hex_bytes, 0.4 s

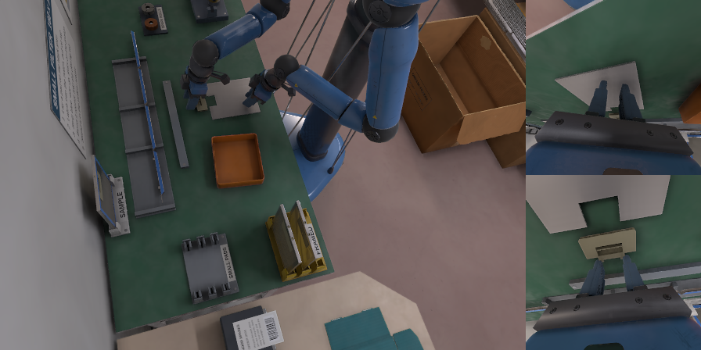R -124 1055 743, -25 96 -8, 29 0 -96, 35. L 76 1054 765, -43 90 10, -24 -1 -97, 24. Base. Camera 1082, 11 90 41, 99 -12 0

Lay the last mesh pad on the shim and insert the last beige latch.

82682085E8097FC7FFB1E82E7F58498067FD80BBD7800800800
